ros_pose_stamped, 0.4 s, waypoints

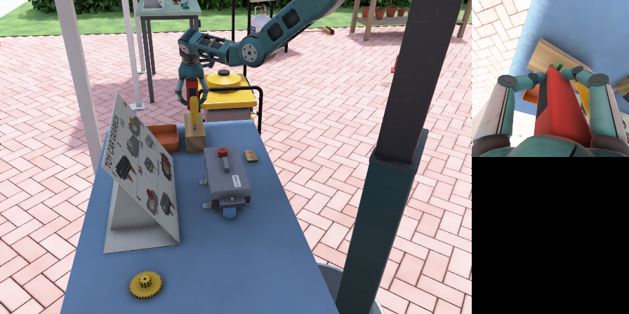R 622 -100 146, -3 3 -100, -63 78 4, 36, tips 0 -18 150, 26 15 151, -26 15 151. Base. Camera -162 962 727, 41 -74 -54, -87 -50 1
pose: {position: {x: 0.6215, y: -0.1004, z: 0.1457}, orientation: {x: 0.332, y: -0.943, z: -0.020, w: 0.007}}
gripper: {position: 0.0358}
thumb: {thumb_x: 0.0000, thumb_y: -0.0184, thumb_z: 0.1502}
index: {index_x: 0.0258, index_y: 0.0149, index_z: 0.1511}
middle: {middle_x: -0.0263, middle_y: 0.0152, middle_z: 0.1512}
base: {forward: 0.0000, left: 0.0000, turn_left: 0.000}

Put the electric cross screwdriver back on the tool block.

pose: {position: {x: 0.6221, y: -0.1005, z: 0.1399}, orientation: {x: 0.333, y: -0.943, z: -0.018, w: 0.005}}
gripper: {position: 0.0205}
thumb: {thumb_x: 0.0000, thumb_y: 0.0042, thumb_z: 0.1375}
index: {index_x: -0.0095, index_y: -0.0003, index_z: 0.1310}
middle: {middle_x: 0.0067, middle_y: -0.0038, middle_z: 0.1313}
base: {forward: 0.0003, left: 0.0000, turn_left: 0.000}
